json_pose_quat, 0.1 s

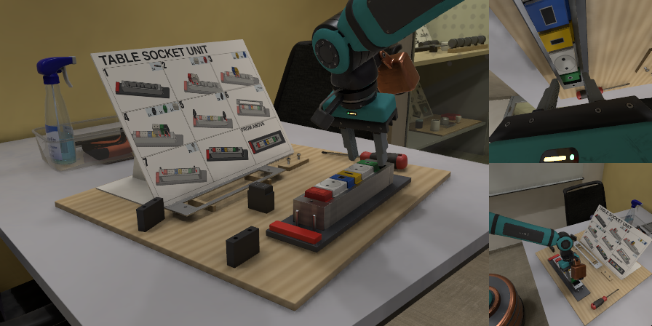R 736 -63 88, 20 -35 -91, 87 50 0, 45. Camera 61 414 335, 90 -32 -30, -35 -94 -3
{"arm": {"position": [0.736, -0.063, 0.088], "rotation": [0.181, 0.488, 0.847, -0.104], "gripper": 0.045}}

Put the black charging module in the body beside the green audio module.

{"arm": {"position": [0.738, -0.027, 0.106], "rotation": [0.179, 0.489, 0.848, -0.100], "gripper": 0.050}}
